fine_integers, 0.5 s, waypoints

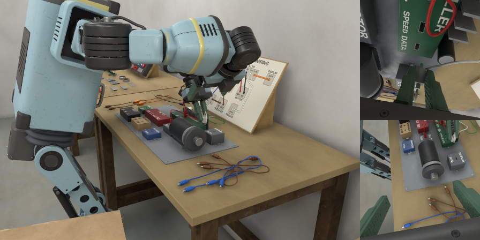R 300 -485 255, 0 70 -72, 100 0 -1, 100. L 456 -212 66, 1 -55 -84, 100 1 0, 16. Base. Camera -190 -1262 518, 43 83 -35, 89 -46 0
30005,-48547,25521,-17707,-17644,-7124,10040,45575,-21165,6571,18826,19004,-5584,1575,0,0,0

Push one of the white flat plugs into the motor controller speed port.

30001,-48481,25508,-17712,-17640,-7115,10040,44148,-14813,6117,18819,19001,-5598,30,2,1,0
